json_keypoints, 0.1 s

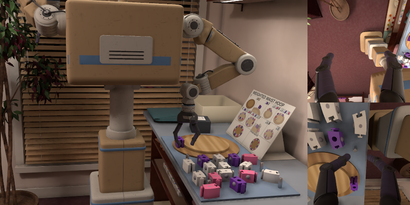R 26 -296 868, -1 1 -100, 8 100 1, 41, tips 0 -29 146, 0 29 147. L 298 280 1288, 0 0 -100, 0 -100 0, 126, tips 0 75 146, 0 -74 147. Base. Camera -1326 162 1390, 95 -21 -23, -21 -98 4
{"right": {"points": [27.6, -297.0, 988.3, 23.6, -326.8, 868.1, 28.3, -265.5, 868.5], "thumb": [0.0, -29.4, 146.3], "index": [0.0, 28.7, 146.7]}, "left": {"points": [298.3, 280.1, 1408.3, 297.9, 206.9, 1288.4, 297.8, 353.0, 1288.3], "thumb": [0.0, 74.6, 146.0], "index": [0.0, -74.0, 146.6]}, "base": [0.0, 0.0, 0.000]}

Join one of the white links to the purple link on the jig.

{"right": {"points": [5.3, -295.0, 987.1, 2.8, -324.1, 866.7, 6.9, -262.9, 867.5], "index": [0.0, 28.5, 146.7]}, "left": {"points": [297.0, 280.1, 1408.5, 296.9, 206.9, 1288.6, 296.8, 353.0, 1288.4]}, "base": [0.0, -0.1, 0.000]}
